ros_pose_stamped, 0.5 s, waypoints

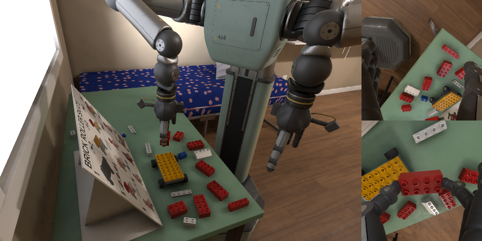R 453 -59 100, -4 -4 -100, -82 -57 5, 57, tips 0 -39 145, 23 85 142, 0 36 146, -23 88 141. L 378 298 172, 0 0 -100, 100 -1 0, 126, tips 0 76 145, 23 -74 147, 0 -74 147, -23 -74 147. Base. Camera 928 355 530, -70 -51 -50, -62 79 5
right_pose: {position: {x: 0.4526, y: -0.0589, z: 0.1001}, orientation: {x: 0.886, y: -0.462, z: -0.008, w: 0.024}}
right_gripper: {position: 0.0568}
right_thumb: {thumb_x: 0.0000, thumb_y: -0.0389, thumb_z: 0.1445}
right_index: {index_x: 0.0230, index_y: 0.0854, index_z: 0.1420}
right_middle: {middle_x: 0.0000, middle_y: 0.0356, middle_z: 0.1462}
right_ring: {ring_x: -0.0230, ring_y: 0.0876, ring_z: 0.1408}
left_pose: {position: {x: 0.3783, y: 0.2985, z: 0.1718}, orientation: {x: -0.709, y: -0.705, z: 0.003, w: 0.000}}
left_gripper: {position: 0.1261}
left_thumb: {thumb_x: 0.0000, thumb_y: 0.0757, thumb_z: 0.1449}
left_index: {index_x: 0.0230, index_y: -0.0741, index_z: 0.1465}
left_middle: {middle_x: 0.0000, middle_y: -0.0741, middle_z: 0.1465}
left_ring: {ring_x: -0.0230, ring_y: -0.0741, ring_z: 0.1465}
base: {forward: 0.0000, left: 0.0000, turn_left: 0.000}

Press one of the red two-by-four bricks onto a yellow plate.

right_pose: {position: {x: 0.5272, y: 0.0173, z: 0.0944}, orientation: {x: 0.951, y: -0.309, z: -0.006, w: 0.027}}
right_gripper: {position: 0.0415}
right_thumb: {thumb_x: 0.0000, thumb_y: -0.0129, thumb_z: 0.1385}
right_index: {index_x: 0.0230, index_y: 0.0819, index_z: 0.1438}
right_middle: {middle_x: 0.0000, middle_y: -0.0035, middle_z: 0.1331}
right_ring: {ring_x: -0.0230, ring_y: 0.0811, ring_z: 0.1437}
left_pose: {position: {x: 0.3786, y: 0.2987, z: 0.1716}, orientation: {x: -0.709, y: -0.705, z: 0.003, w: 0.000}}
base: {forward: 0.0000, left: 0.0001, turn_left: 0.000}
